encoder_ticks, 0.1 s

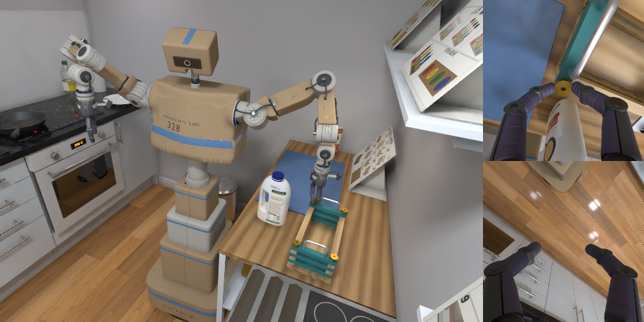R joints 150 45 -118 124 -84 42 123, 294 -311 332, 1 0 -100, 80 61 0, 62, tips 0 -40 146, 0 39 147. L joints 34 131 -79 124 -42 10 -69, 70 581 129, 0 0 -100, 94 34 0, 19, tips 0 18 145, 0 -18 146. Torso joints 537. Base. Camera 1076 544 837, -83 -24 -50, -32 94 7
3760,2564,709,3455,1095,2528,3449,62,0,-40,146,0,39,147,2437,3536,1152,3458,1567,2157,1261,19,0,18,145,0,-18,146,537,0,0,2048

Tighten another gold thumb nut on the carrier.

3760,2564,709,3455,1095,2528,3450,62,0,-40,146,0,39,147,2404,3541,1157,3461,1597,2160,937,4,0,8,142,0,-2,140,537,0,0,2048
